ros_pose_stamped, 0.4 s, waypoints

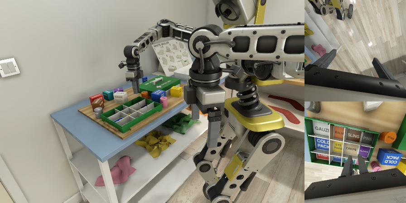R 475 -211 140, 0 0 -100, -44 -90 0, 17. L 305 343 247, 0 0 -100, 0 100 0, 110. Base. Camera 447 716 519, -5 -90 -44, -99 10 -9
right_pose: {position: {x: 0.4745, y: -0.2108, z: 0.1403}, orientation: {x: 0.975, y: -0.224, z: 0.001, w: 0.000}}
right_gripper: {position: 0.0171}
left_pose: {position: {x: 0.3048, y: 0.3431, z: 0.2465}, orientation: {x: 0.000, y: -1.000, z: 0.000, w: 0.000}}
left_gripper: {position: 0.1100}
base: {forward: 0.0000, left: 0.0000, turn_left: 0.000}

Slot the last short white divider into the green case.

right_pose: {position: {x: 0.3819, y: -0.2915, z: 0.1401}, orientation: {x: 1.000, y: 0.006, z: -0.002, w: 0.001}}
right_gripper: {position: 0.0180}
left_pose: {position: {x: 0.3049, y: 0.3435, z: 0.2467}, orientation: {x: 0.000, y: -1.000, z: 0.000, w: 0.000}}
base: {forward: 0.0000, left: 0.0001, turn_left: 0.000}
